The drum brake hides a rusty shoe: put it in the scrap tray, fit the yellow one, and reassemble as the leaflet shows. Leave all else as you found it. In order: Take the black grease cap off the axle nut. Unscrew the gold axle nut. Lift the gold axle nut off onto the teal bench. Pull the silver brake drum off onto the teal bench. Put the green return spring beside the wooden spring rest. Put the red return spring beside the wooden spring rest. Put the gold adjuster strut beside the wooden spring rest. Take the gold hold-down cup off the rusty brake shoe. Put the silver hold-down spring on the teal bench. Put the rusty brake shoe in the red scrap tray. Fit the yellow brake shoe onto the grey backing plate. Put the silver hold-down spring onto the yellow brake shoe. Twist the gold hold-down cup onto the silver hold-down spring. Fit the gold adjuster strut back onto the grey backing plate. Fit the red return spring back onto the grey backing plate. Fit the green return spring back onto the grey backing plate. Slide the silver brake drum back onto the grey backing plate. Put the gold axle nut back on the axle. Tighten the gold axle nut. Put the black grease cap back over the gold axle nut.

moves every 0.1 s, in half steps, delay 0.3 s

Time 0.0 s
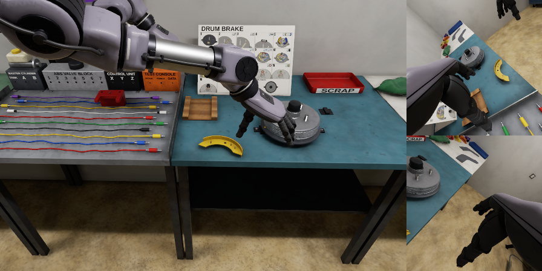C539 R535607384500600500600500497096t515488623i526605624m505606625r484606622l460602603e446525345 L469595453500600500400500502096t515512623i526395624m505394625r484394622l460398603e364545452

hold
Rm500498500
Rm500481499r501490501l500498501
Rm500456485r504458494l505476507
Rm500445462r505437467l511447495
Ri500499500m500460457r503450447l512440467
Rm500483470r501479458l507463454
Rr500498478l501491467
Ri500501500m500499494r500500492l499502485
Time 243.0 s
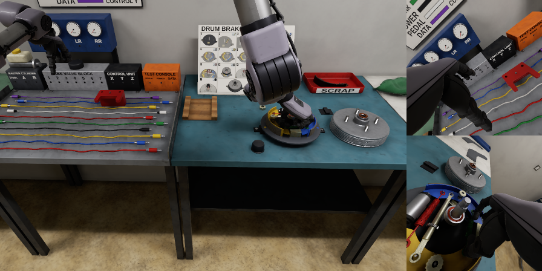C539 R577645441501600500598499479021t515521609i523570610m505545563r488543556l472540551e533561375 L366603483500600500498500400096t515512623i526395624m505394625r484394622l460398603e361562377

R500450500t500497500m500500506r500499505l501498506
R501444502m500500506r500499505l500499505
R500452500m500499505r500499504
R500472500r500499504
Rm500500502l500500501
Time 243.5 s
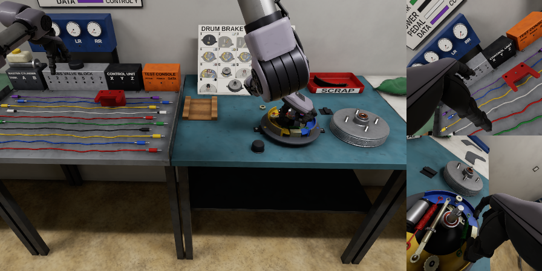C539 R577638441501600500598499479029t515516609i524576610m505544569r488542561l473538557e535559373 L366604483500600500498500400096t515512623i526395624m505394625r484394622l460398603e361562377

hold
R500500500
hold
Rt500499503i500503505m500500504
Rt500492511i501512512m500505522
Rt500481515i502522514m500525543
Rt500475510i502521509m500549543
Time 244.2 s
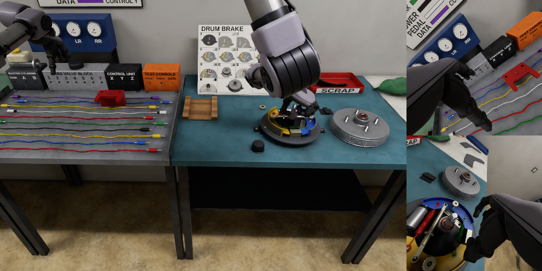C539 R577633441501600500598499479029t515516609i524577610m505544574r489540566l473538559e539556370 L366603483500600500498500400096t515512623i526395624m505394625r484394622l460398603e361562377

Ri501515501m500551526
Rt500491499m500536507
Rt500497499m500519500
hold
hold
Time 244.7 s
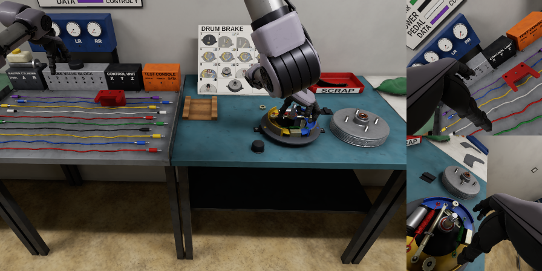C539 R577633441501600500598499479094t515490624i526605625m505594626r489540566l473538559e539556370 L366603483500600500498500400096t515512623i526395624m505394625r484394622l460398603e361562377

hold
R501470502t500507501i499495501m500498500
R511446502500496500500t500510501i499491501m500494500
R549460508500480500500t500512501i499489501m500491500
R586490515501464502500i499490500m500490500
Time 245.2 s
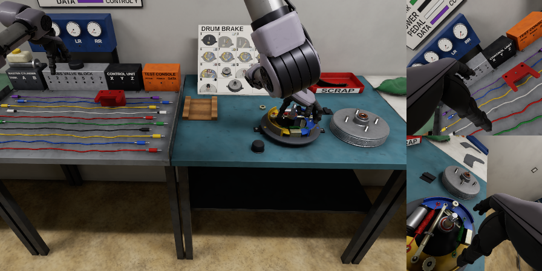C539 R577633441501600500598499479096t515489623i526606624m505606625r489540566l473538559e539556370 L366603483500600500498500400096t515512623i526395624m505394625r484394622l460398603e361562377

R607504519501456502500t500506500i500495500m500489500
R611506521500454500500t500506500i500495500m500495500
R609506521500454500500i500496500m500495500
R609506521500454500500t500504500i500499500m500499500
R613506520500452500500t500508500i500497500m500496500r500500498l500500498
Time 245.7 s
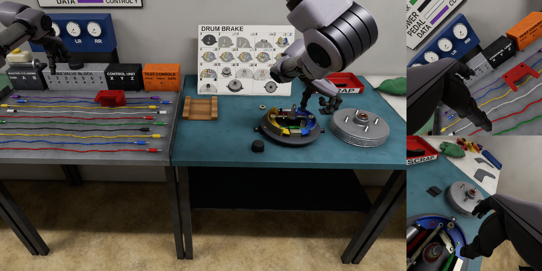C539 R596627444500600500600500505074t515503624i525591625m505592625r489540566l473538559e558542370 L366604483500600500498500400096t515512623i526395624m505394625r484394622l460398603e361562377

R610506519500454500500t500500501i500499500r500499500l500500501
R600506517502458499500t500498500r500500501l500500501
R592506516503460500500r500500501l500500501
R578508514502466499500
R562510513500476497500
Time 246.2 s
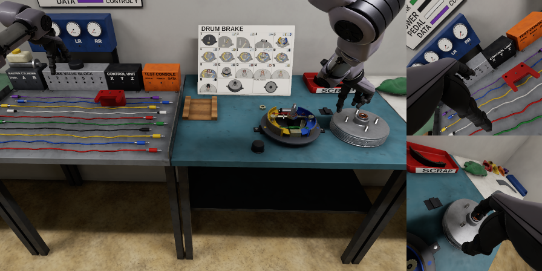C539 R624628450499600499589501546064t515509625i524587625m505588625r489540565l473538559e570533379 L366603483500600500498500400096t515512623i526395624m505394625r484394622l460398603e361562377

R536510508500486497500
hold
hold
hold
R500504500
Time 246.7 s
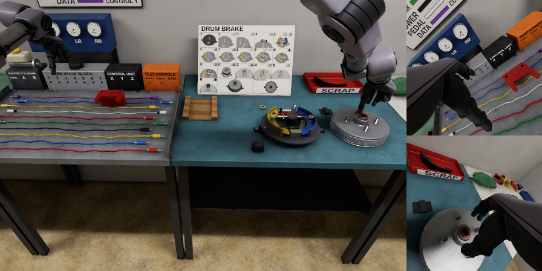C539 R640630453500600500576500565066t515506624i524587625m505587625r489540566l473538560e570538391 L366603483500600500498500400096t515512623i526395624m505394625r484394622l460398603e361562377

R504518502500502500500
R505534504500506500500
R502544503
R503544500
R503538500
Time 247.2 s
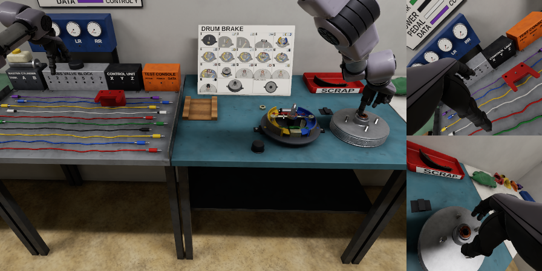C539 R641633453500600500577500564066t515506624i524587625m505587625r489540566l473538560e569540393 L366604483500600500498500400096t515512623i526395624m505394625r484394622l460398603e361562377

R501532502
R500524500
R500514500
hold
R500502500
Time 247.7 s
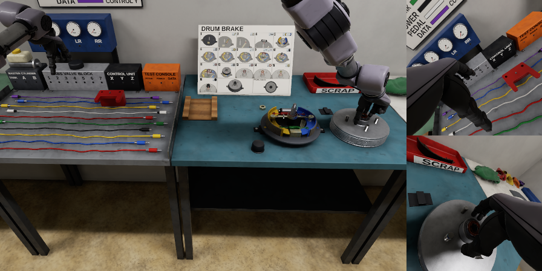C539 R641642453500600500578500563066t515506624i524587625m505587625r489540566l473538560e564547406 L366603483500600500498500400096t515512623i526395624m505394625r484394622l460398603e361562377

hold
hold
Rt500502500i500498500m500498500
Rt500506500i500495500m500495500
Rt500509500i499492500m500492500
Rt500511500i499490500m500490500
